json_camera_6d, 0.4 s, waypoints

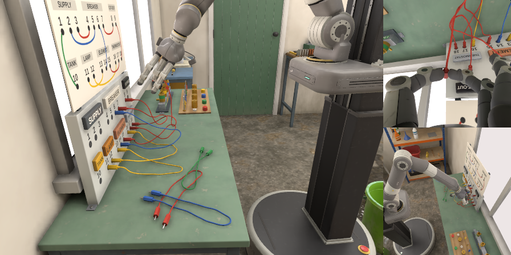R -138 -196 1026, -47 75 47, -27 38 -88, 6, tips 0 -18 158, 30 95 176, 0 11 161, -30 95 177. Camera 479, -4 -91 -41
{"arm": {"position": [-0.138, -0.196, 1.026], "rotation": [0.841, 0.541, -0.021, -0.269, 0.384, -0.883], "gripper": 0.006, "thumb": [0.000, -0.018, 0.158], "index": [0.030, 0.095, 0.176], "middle": [0.000, 0.011, 0.161], "ring": [-0.030, 0.095, 0.177]}}

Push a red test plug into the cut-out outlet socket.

{"arm": {"position": [-0.182, -0.157, 1.021], "rotation": [0.877, 0.444, 0.181, -0.006, 0.386, -0.922], "gripper": 0.000, "thumb": [0.000, 0.001, 0.146], "index": [0.030, 0.094, 0.176], "middle": [0.000, -0.018, 0.138], "ring": [-0.030, 0.094, 0.176]}}
